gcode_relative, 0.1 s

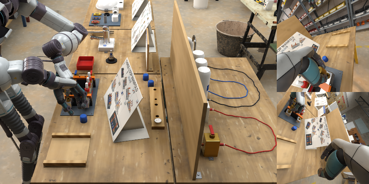R 490 -582 336, 37 -30 -88, 57 82 -3, 36, tips 21 30 153, 30 86 155, 5 87 155. L 359 -153 132, 0 0 -100, -71 71 0, 23, tips 21 -36 153, 30 -78 155, 5 -81 154. Base. Camera 732 -1712 1185, 2 83 -56, 100 -2 1

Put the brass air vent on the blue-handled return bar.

T1 G91 G1 X0.0 Y0.0 Z0.0 A0.0 B0.0 C0.0 S36.0
T2 G91 G1 X0.5 Y-0.4 Z-3.4 A0.0 B0.0 C0.0 S8.5
